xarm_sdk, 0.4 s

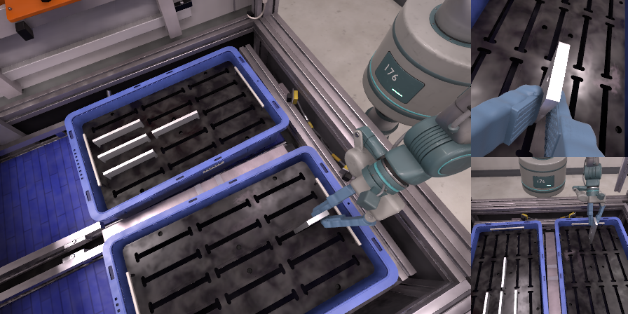R 603 237 919, 64 0 -77, 0 -100 0, 9. Camera 794 254 1460, -14 -38 -91, -90 44 -4
arm.set_servo_cartesian([603.2, 236.9, 918.8, 179.8, -39.9, 0.0])
arm.set_gripper_position(82)

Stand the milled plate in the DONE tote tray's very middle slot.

arm.set_servo_cartesian([610.9, 237.5, 947.1, 172.3, -40.2, 11.5])
arm.set_gripper_position(0)
